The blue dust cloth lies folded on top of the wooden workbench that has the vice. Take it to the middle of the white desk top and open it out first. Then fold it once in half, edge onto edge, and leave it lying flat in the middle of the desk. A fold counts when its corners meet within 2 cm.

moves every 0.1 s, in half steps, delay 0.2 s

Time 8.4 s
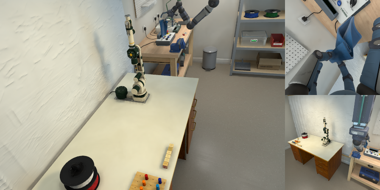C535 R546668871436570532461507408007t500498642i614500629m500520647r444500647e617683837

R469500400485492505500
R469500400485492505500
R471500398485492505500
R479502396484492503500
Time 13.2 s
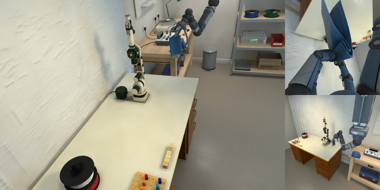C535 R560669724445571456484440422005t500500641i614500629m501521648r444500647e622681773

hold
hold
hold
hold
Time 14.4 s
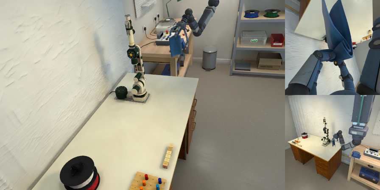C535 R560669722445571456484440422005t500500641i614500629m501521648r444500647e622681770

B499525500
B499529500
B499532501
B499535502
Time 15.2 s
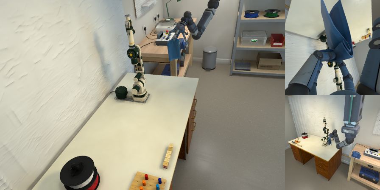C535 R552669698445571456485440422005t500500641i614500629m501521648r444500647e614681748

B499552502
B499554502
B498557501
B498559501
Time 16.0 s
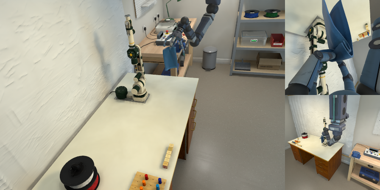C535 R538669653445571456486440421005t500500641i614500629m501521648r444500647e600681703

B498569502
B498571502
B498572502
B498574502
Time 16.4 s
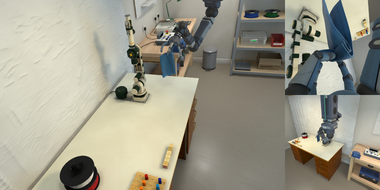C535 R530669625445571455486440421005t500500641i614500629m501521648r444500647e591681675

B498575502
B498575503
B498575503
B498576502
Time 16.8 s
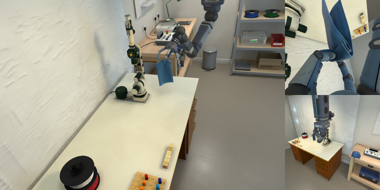C535 R520669594446571455487440421005t500500641i614500629m501521648r444500647e581681644

B498577502
B498577502
B498576502
B498576502
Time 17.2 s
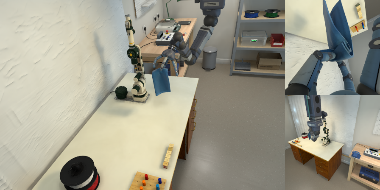C535 R511669561446571455487440421005t500500641i614500629m501521648r444500647e572681612

B498575503
B498574503
B498573502
B498572502
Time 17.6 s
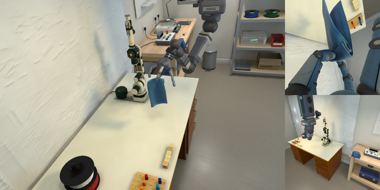C535 R502668529446571454488440421005t500500641i614500629m501521648r444500647e562681580

B498571502
B498570502
B498568502
B498566502
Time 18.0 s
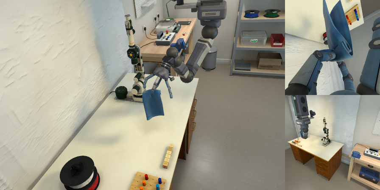C535 R494669498447571454488440421005t500500641i614500629m501521648r444500647e553681550

B498563502
B498561502
B498559502
B499557501
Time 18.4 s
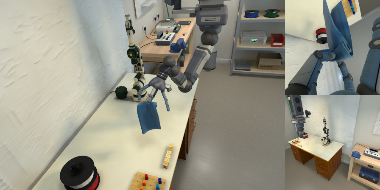C535 R486668470447571453489440421005t500500641i614500629m501521648r444500647e545681522

B499554501
B499551502
B498548502
B499545501
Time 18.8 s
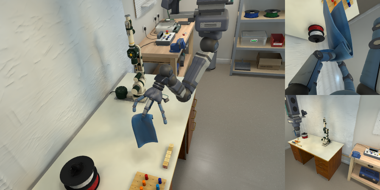C535 R480668445447571453489440421005t500500641i614500629m501521648r444500647e539681498

B499542501
B499538501
B499535501
B499532501
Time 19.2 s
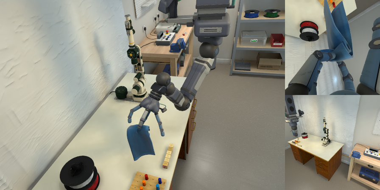C535 R475668426447571453489440421005t500500641i614500629m501521648r444500647e534681479

B499528501
B499524501
B500520501
B500517500
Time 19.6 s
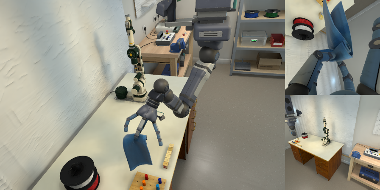C535 R471668412448571453490440421005t500500641i614500629m501521648r444500647e530681465

B500513500
B499510500
B500506500
hold
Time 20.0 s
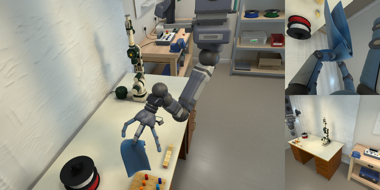C535 R469668404448571453490440421005t500500641i614500629m501521648r444500647e528681458

hold
hold
hold
hold
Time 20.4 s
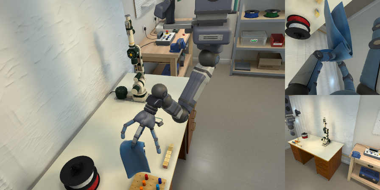C535 R469669403448571453490440421005t500500641i614500629m501521648r444500647e527681456

hold
hold
hold
hold
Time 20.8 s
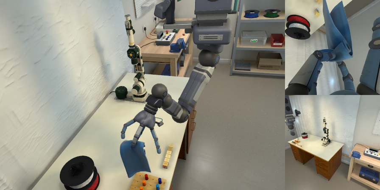C535 R469669403448571453490440421005t500500641i614500629m501521648r444500647e527681456

hold
hold
hold
hold
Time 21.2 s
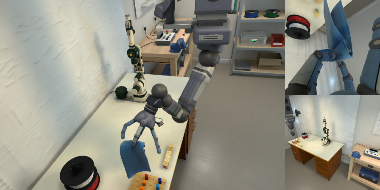C535 R469669403448571453490440421005t500500641i614500629m501521648r444500647e527681456

hold
hold
hold
hold
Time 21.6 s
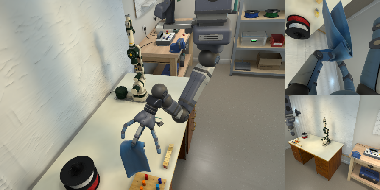C535 R469669403448571453490440421005t500500641i614500629m501521648r444500647e527681456

hold
hold
hold
hold
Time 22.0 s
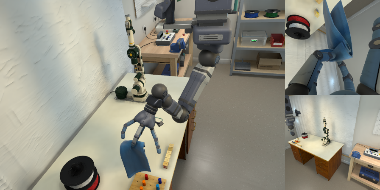C535 R469669403448571453490440421005t500500641i614500629m501521648r444500647e527681456

hold
hold
R497514519502502502500
R494528542
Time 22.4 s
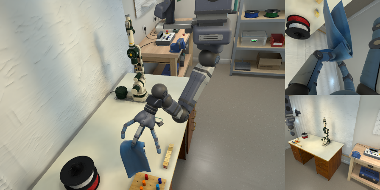C535 R469669403448571453490440421005t500500641i614500629m501521648r444500647e527681456

R489542563506504501500
R487550572512506498500
R486556580514508497500
R485558584514508497500
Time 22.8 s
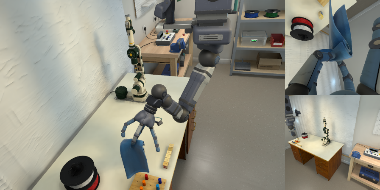C535 R468674411446572455489442420005t500500641i614500629m501521648r444500647e529686461

R485560586513508495500
R485560586513508495500
R485560586515508493500
R487560586517506491500
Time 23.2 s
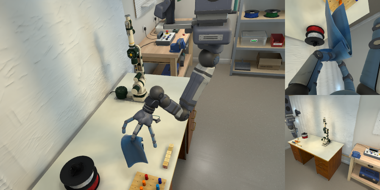C535 R465687429446577466483450415006t500500641i614500629m501521648r444500647e532692472

R495558584516506489500
R505556584514506489500
R517552580513504494500
R529550578511504496500
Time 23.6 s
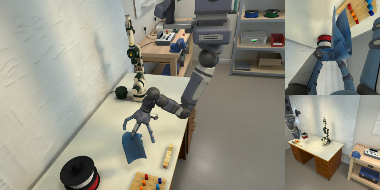C535 R463701450451584478475463411006t500499642i614500629m501521648r444500647e537698483

R536548575511502496500
R536546575511502494500
R536546575511502492500
R538548574510504490500
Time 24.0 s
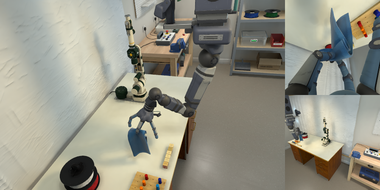C535 R468711466453587486472470409006t500499642i614500629m501521648r444500647e545702489

R536548575512502488500
R534548571512502486500
R528550566509502484500
R525550560509502480500
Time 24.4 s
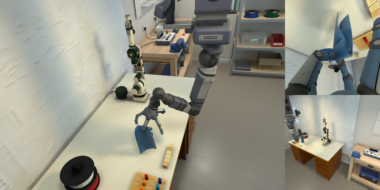C535 R477721482460591493469479407006t500498642i614500629m500521647r444500647e554705494

R521550557509502480500
R518550556507502482500
R520552555505500481500
R518552556504500477500
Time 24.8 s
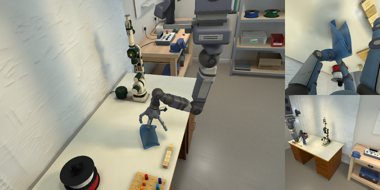C535 R483732496472596499466489407006t500498642i614500629m500520647r444500647e558706497

R518550556502500475500
R519550558500500478500
R519552558500500480500
R518552556499502484500
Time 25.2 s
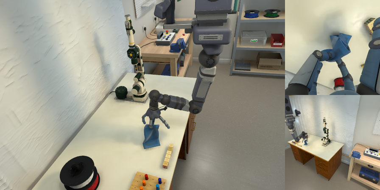C535 R487744508488599501465497406006t500498642i614500629m500520647r444500647e557705499

R518552556
R521552557502500498500
R523552557
R520548553
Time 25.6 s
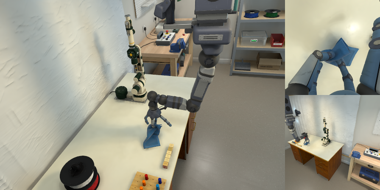C535 R492755520499600499464499407006t500498642i614500629m500520647r444500647e555705502

R519540547
R516532542
R513524538
R513520536500500500500
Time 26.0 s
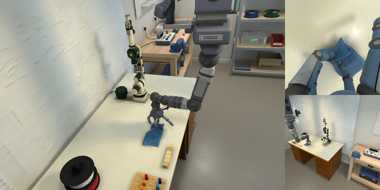C535 R496766532500600500465500406006t500498642i614500629m500520647r444500647e557705504

R512518534
R512514530
R508508519
hold
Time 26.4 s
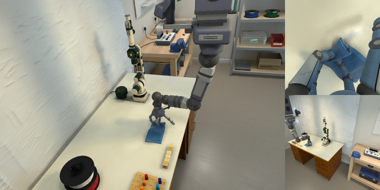C535 R499771539500600499465499406006t500498642i614500629m500520647r444500647e557705506

hold
hold
Rt500492503m500504500
Rt500494500
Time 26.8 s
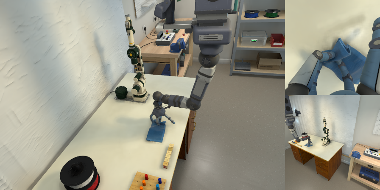C535 R500772542500600500465500406006t500498642i614500629m500520647r444500647e557705507

Rt500494500
Rt500494499m500504499
Rt500494500m500504499
Rt500492501m500504499
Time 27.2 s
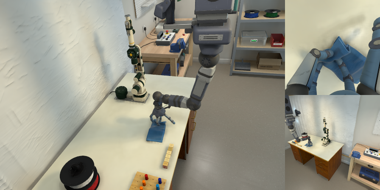C535 R500772542500600500465500407015t500492643i614500629m500523647r444500647e557705507

Rt500491502m500505500
Rt500490502m500506500
Rt500490502m500507501
Rt500490502m500506501
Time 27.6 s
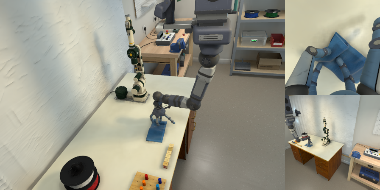C535 R500772542500600500465500406029t500482644i614500629m500527646r444500647e557705507

Rt500489501
hold
hold
hold
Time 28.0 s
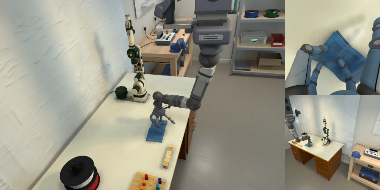C535 R500772542500600500465500406048t500470646i614500629m500534647r444500647e557705507

R500476500t500501500m500498500r474500499
R500452498t500504500m500495500r442500482
R499446492500506500500
R499454484500512500500t500504500m500496500
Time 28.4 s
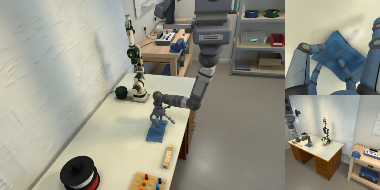C535 R500770542500600500465500406053t500465646i614500629m500534647r438500648e557705507

R498472480500522500500t500502500m500496499r490500493
R498488480500532498500t500508497i497500503m500487495r501500501
R498496476500536498500t500502500i501500500m500499500r499500500
R497498474500536500500t500503499i499500501m500495499r501500501
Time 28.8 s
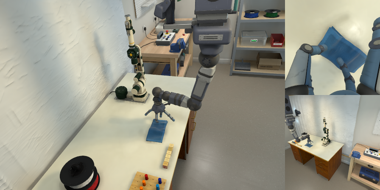C535 R500760538500600500453500412041t500471646i614500629m500527646r386500629e558705505

R497500472498536500500t500498502i501500499m500506503r498500498
R497502472498536500500i501500499r499500499
R496502470500536500500t500498501i504500497
R496502470500536500500m500502500
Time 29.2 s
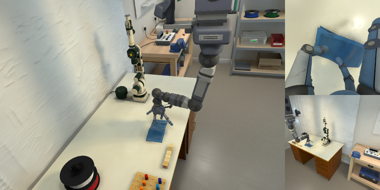C535 R500760534500600500433500425034t500474645i612500632m500523645r387500630e559706504

R497502472500536500500i501500498
R499502472500536500500
R498502470500536500500
R497502472498536500500i501500500
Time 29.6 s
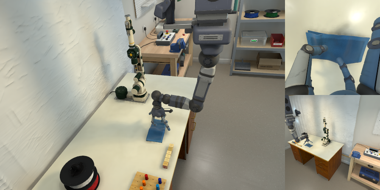C535 R499760527500600500416500446040t500472646i614500629m500528647r385500629e560706502

R495502472498536500500i499500501
R497502472500536500500i500500501
R496500470500536500500
R496500470500536500500
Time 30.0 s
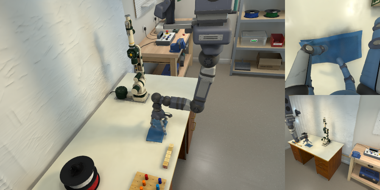C535 R498760521500600500404500471040t500472646i615500629m500528647r385500629e561706501

R497502472500536500500
R499502472500536500500
R498502470500536500500
R497502472498536500500
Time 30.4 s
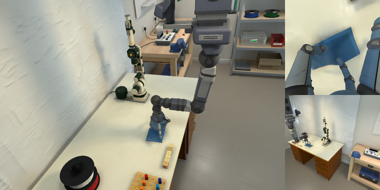C535 R497761515500600500400500498040t500472646i615500629m500528647r385500629e562706500

R497502474498532500500
R498500478500528500500
R499500484500522500500
R498500488500514500500
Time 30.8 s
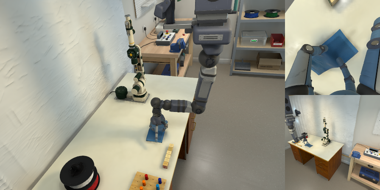C535 R497761508500600500404500526040t500472646i615500629m500528647r385500629e562706499

R499502494500508500500
hold
R500500500
hold
